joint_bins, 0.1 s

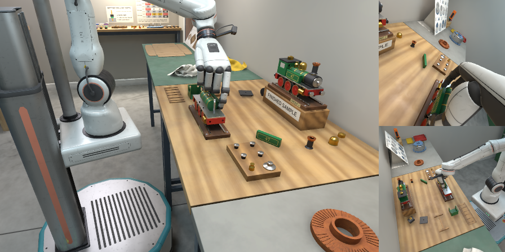R joints 20 -7 117 -63 84 72, 418 -271 944, -1 1 -100, -23 -97 0, 57, tips 21 12 177, 21 119 178, 10 63 91, -15 60 81, -32 59 73. Torso joints 362. Base. Camera -11 -928 1260, 39 78 -48, 90 -44 1

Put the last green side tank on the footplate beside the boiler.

128 128 128 128 128 128 114 128 128 128 128 128 128 128 128 130 128 127 130 128 128 129 128 128 128 128
